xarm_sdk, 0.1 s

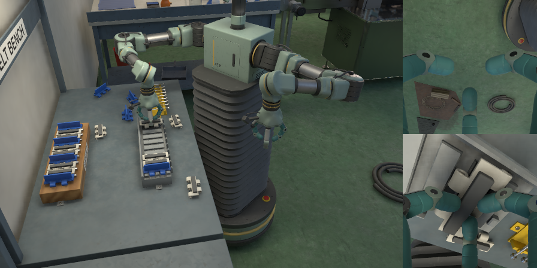R 467 -119 69, 0 -1 -100, -59 -81 1, 21, tips 0 -20 132, 15 9 132, -16 9 132. L 360 420 170, 0 0 -100, 0 -100 0, 38, tips 0 27 133, 23 -13 132, -23 -13 132. Base. Camera 1266 961 942, -59 -56 -58, -69 73 -1
right.set_servo_cartesian([467.4, -118.7, 68.9, 179.7, -0.3, -35.9])
right.set_gripper_position(124)
right.move_thumb(0.0, -19.6, 132.3)
right.move_index(15.0, 8.9, 132.1)
right.move_middle(-15.6, 9.0, 131.9)
left.set_servo_cartesian([360.5, 419.9, 170.0, -180.0, 0.1, 0.1])
left.set_gripper_position(225)
left.move_thumb(0.0, 26.9, 132.6)
left.move_index(23.2, -13.5, 132.4)
left.move_middle(-23.2, -13.5, 132.4)
base.move(0.0, 0.0, 0.0)

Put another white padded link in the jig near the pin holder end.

right.set_servo_cartesian([467.3, -118.5, 58.3, 179.7, -0.4, -35.9])
right.set_gripper_position(36)
right.move_thumb(0.0, -16.3, 131.2)
right.move_index(13.9, 6.3, 131.1)
right.move_middle(-14.5, 6.5, 131.0)
left.set_servo_cartesian([360.4, 419.8, 170.1, -179.9, 0.1, 0.1])
left.set_gripper_position(228)
left.move_thumb(0.0, 26.7, 132.8)
left.move_index(23.3, -13.9, 132.5)
left.move_middle(-23.3, -13.9, 132.5)
base.move(0.1, 0.2, 0.0)
